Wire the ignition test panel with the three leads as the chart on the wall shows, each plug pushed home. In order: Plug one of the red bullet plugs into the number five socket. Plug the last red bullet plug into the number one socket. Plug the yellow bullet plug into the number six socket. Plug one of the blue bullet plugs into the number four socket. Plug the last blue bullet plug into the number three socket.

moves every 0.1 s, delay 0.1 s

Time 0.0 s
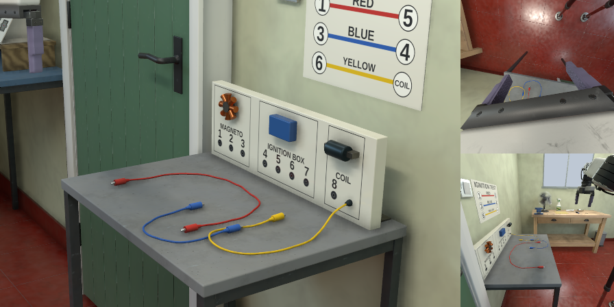C518 R414568555503600491416507554110e384534643

hold
B504499495
B516496483
B531492468
B543489454
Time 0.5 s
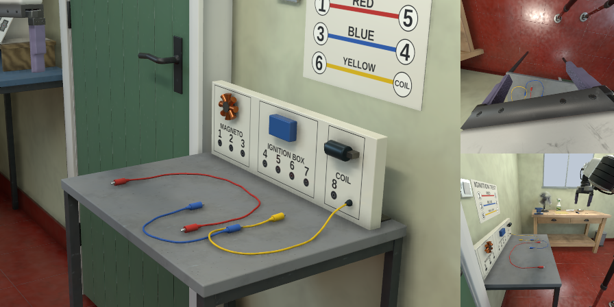C518 R419568552503600491419507558110e395534642

B551486444
B555485441
B553485443
B547487449
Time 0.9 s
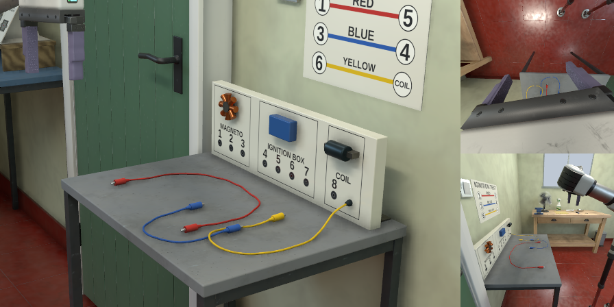C518 R439568542500600490430507571110e429534635

B537490459
B523494474
hold
hold
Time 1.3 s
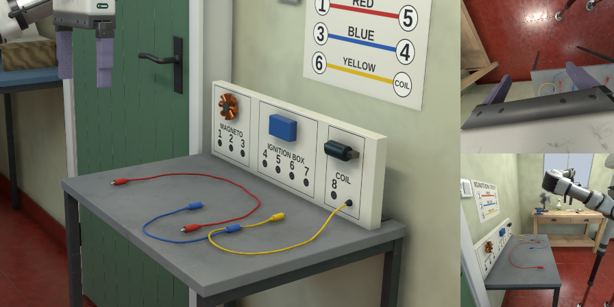C518 R448569535499600490436507577110e446534628

hold
hold
hold
hold
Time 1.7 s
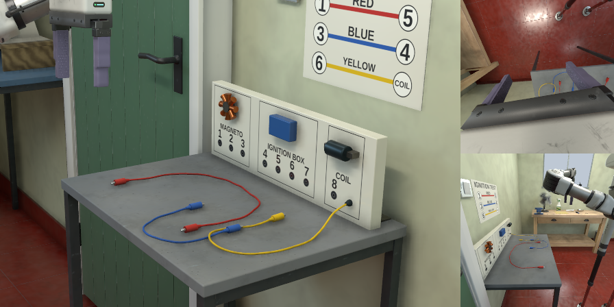C518 R447568536500600490436507576110e445534629

hold
R505503508
R513508517499500501500
R521514529498501503500
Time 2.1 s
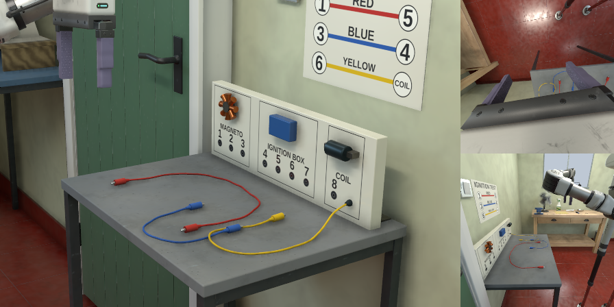C518 R451571541499599489436507577110e445536632

R528518537497501505460
R531522542495501507460
R532524544494502509460
R532525544494502509500e484523532
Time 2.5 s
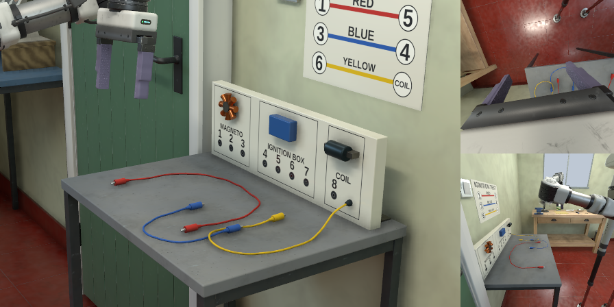C518 R465580559486597482437505578106e441551647

R532526543495501509500e485515525
R532527543495501509460e488521520
R531529542494502509466e491518514
R530532541494502510500e494514509
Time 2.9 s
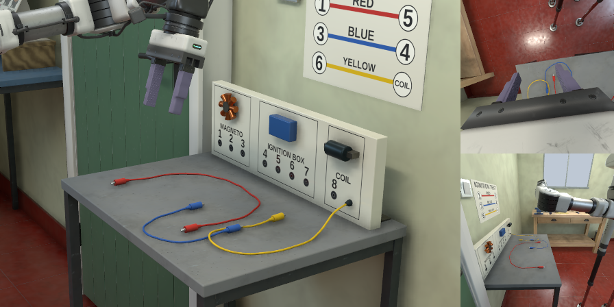C518 R479593578472593475439503579068e436558657

R529533539494502510500e498519504
R527537537493502510500e501514500
R525541535493502510500e505515495
R521545532494502510500e509517490
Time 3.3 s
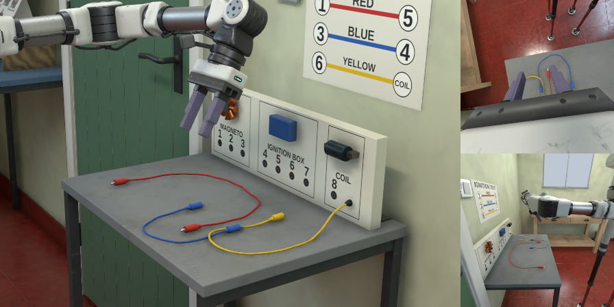C518 R490607592458585467441502580050e436566657

R516549526494502510500e511519486
R509551517496502507500e509521487
R502549508498501504500e505523491
R498537502
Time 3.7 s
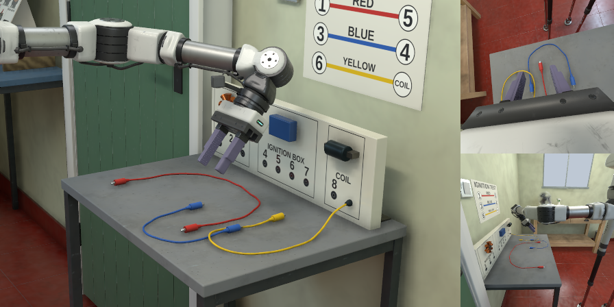C518 R494631600447576463442500582050e440575651

R497522499500500500500
R498510498
R499504498
hold
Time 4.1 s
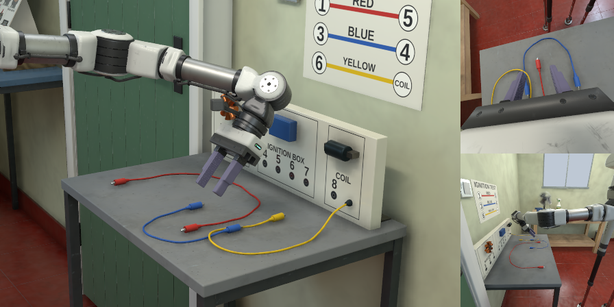C518 R493635600447576463443500582050e440578651

hold
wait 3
R498505499500500500478
R496510497
R494514495500501500500
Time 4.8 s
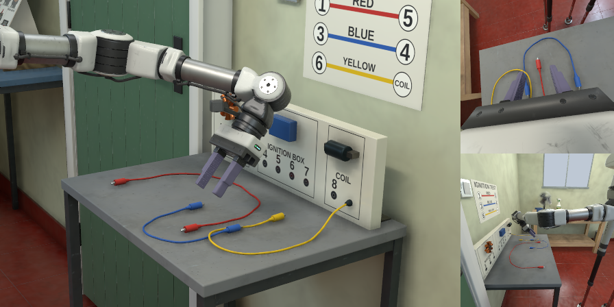C518 R493637599447577463443500582050e439580652

R492517495
R491519494
R491519494
R492519494
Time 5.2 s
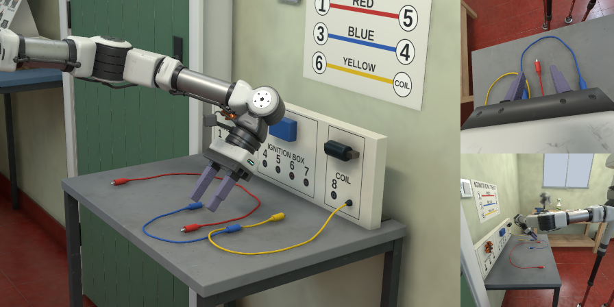C518 R489644597447577463443500582050e438584653

R492517494
R493515495
R495512496
R496508497
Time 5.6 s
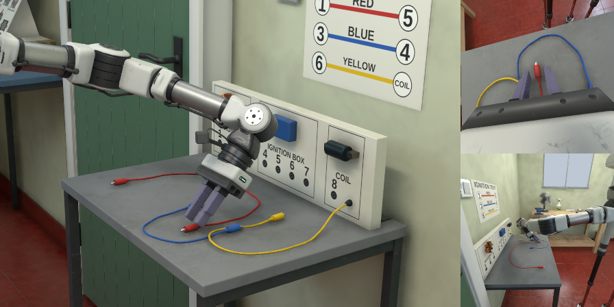C518 R486652595447577463443500582028e436587653

R498505498
R499503500
hold
R500501500500500500472
hold
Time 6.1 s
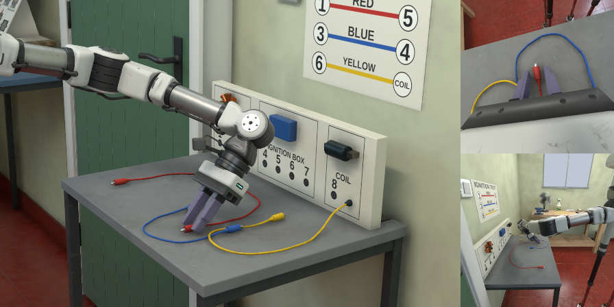C518 R485653594447577463443500582028e436588653

hold
hold
hold
hold
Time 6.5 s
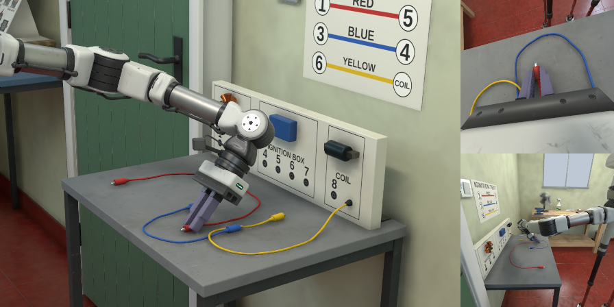C518 R485653594447577464443500582012e436588653

hold
hold
R500490501
R501480503501496499500
R504473507505483496500
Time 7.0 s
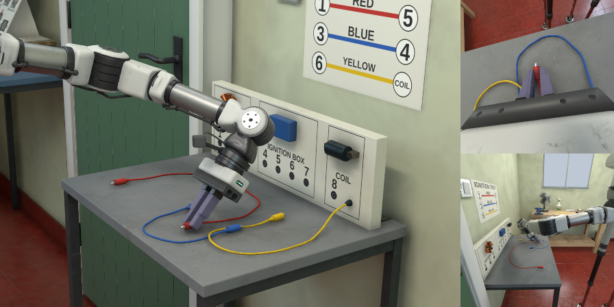C518 R485649594448577463441500581012e435586655

R507473511508469493500
R509477516510462492500e466476538
R511482519511459494500e466474533
R512487522511457496500e470474526
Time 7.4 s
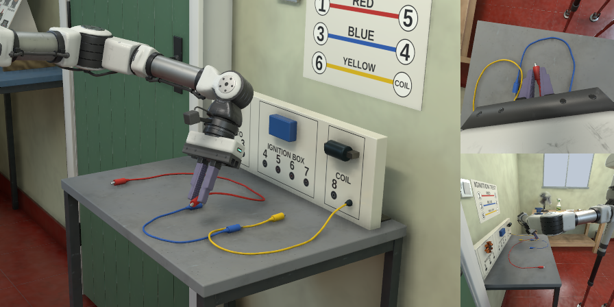C518 R489639601480588456408499540012e422576670

R512490525510457498500
R511493528509457500500
R511496529507456501500
R512498529505456501500
